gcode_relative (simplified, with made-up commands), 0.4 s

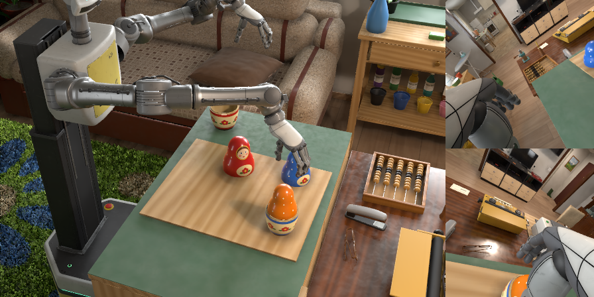R 852 -200 201, 1 -1 -100, 87 -49 1, 81, tips 11 3 134, 25 99 135, 7 100 136, -11 100 131. L 582 343 315, 0 0 -100, -100 0 0, 104, tips 9 10 133, 25 -112 135, 6 -113 135, -11 -113 131. Base. Camera 1040 -1551 1297, -23 76 -61, 96 29 -1

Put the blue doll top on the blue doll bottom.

T1 G91 G1 X-1.4 Y96.1 Z-13.8 A0.2 B0.1 C10.5 S85.6
T1 M100 (thumb) -0.3 -1.9 0.0
T1 M100 (index) 0.0 1.5 0.0
T1 M100 (middle) 0.0 1.7 0.0
T1 M100 (ring) 0.0 1.9 0.0
T2 G91 G1 X-0.1 Y0.5 Z-0.1
